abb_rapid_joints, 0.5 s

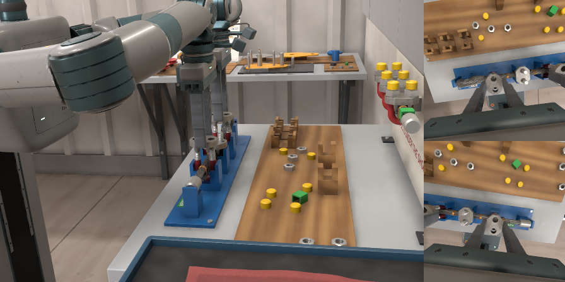R joints 97 26 -82 112 -81 98 -97, 523 -69 118, 0 0 -100, 5 -100 0, 45. L joints 100 34 -86 117 -79 95 -93, 513 122 120, 0 0 -100, 6 -100 0, 45. Torso joints 612. Camera 818 -1006 447, -27 91 -33, 96 26 -6
T_ROB_R: MoveAbsJ [96.6,26.1,-82.3,111.5,-80.6,97.7,-96.7], vmax, fine, tool0;
T_ROB_R: g_MoveTo 45.5;
T_ROB_L: MoveAbsJ [99.9,33.8,-85.7,116.7,-78.7,94.9,-93.0], vmax, fine, tool0;
T_ROB_L: g_MoveTo 45.5;
Set_torso [611.8];

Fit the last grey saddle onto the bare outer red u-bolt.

T_ROB_R: MoveAbsJ [93.3,26.4,-84.1,112.8,-84.6,95.7,-96.4], vmax, fine, tool0;
T_ROB_R: g_MoveTo 35.3;
T_ROB_L: MoveAbsJ [96.3,34.1,-87.4,118.1,-82.9,92.9,-92.4], vmax, fine, tool0;
T_ROB_L: g_MoveTo 35.4;
